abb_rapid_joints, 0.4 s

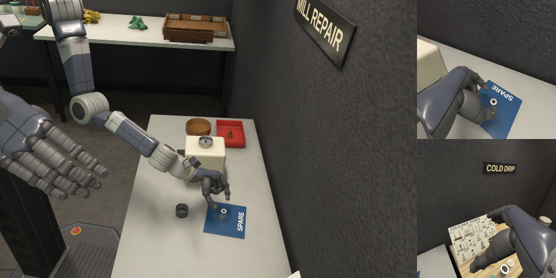R joints 84 60 -42 132 53 -92 65, 425 -358 502, 57 25 -78, 69 -67 28, 96, tips 15 -12 123, 21 106 124, 4 106 125, -13 107 122, -28 104 102. L joints -45 30 27 48 -61 -41 119, 624 -5 70, 51 -38 -77, -59 -81 0, 25, tips 15 -19 124, 15 -75 125, 7 -43 74, -10 -40 66, -21 -39 59. Torso joints 703. Base. Camera 632 -660 800, -8 80 -60, 99 15 7
T_ROB_R: MoveAbsJ [84.3,60.4,-41.6,131.5,52.9,-92.1,64.8], vmax, fine, tool0;
T_ROB_R: g_MoveTo 96.0;
T_ROB_R: Set_thumb [14.9,-12.0,123.1];
T_ROB_R: Set_index [21.1,105.6,124.2];
T_ROB_R: Set_middle [3.9,106.3,125.3];
T_ROB_R: Set_ring [-12.5,106.7,121.6];
T_ROB_R: Set_little [-28.2,104.3,102.2];
T_ROB_L: MoveAbsJ [-44.8,30.0,26.5,48.4,-60.6,-41.4,119.1], vmax, fine, tool0;
T_ROB_L: g_MoveTo 25.1;
T_ROB_L: Set_thumb [14.9,-18.8,124.2];
T_ROB_L: Set_index [14.8,-74.6,125.3];
T_ROB_L: Set_middle [6.6,-43.3,73.6];
T_ROB_L: Set_ring [-9.6,-40.2,66.3];
T_ROB_L: Set_little [-21.4,-38.8,59.2];
Set_torso [703.1];
Set_base [0.0,0.0,0.0];

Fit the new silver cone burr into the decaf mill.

T_ROB_L: MoveAbsJ [-41.1,33.9,23.9,36.3,-69.3,-37.6,129.9], vmax, fine, tool0;
T_ROB_L: g_MoveTo 25.6;
T_ROB_L: Set_thumb [15.0,-18.2,124.2];
T_ROB_L: Set_index [14.5,-74.6,125.7];
T_ROB_L: Set_middle [6.6,-43.3,73.7];
T_ROB_L: Set_ring [-9.7,-40.2,66.4];
T_ROB_L: Set_little [-21.0,-38.9,58.7];
Set_base [0.1,0.1,0.0];
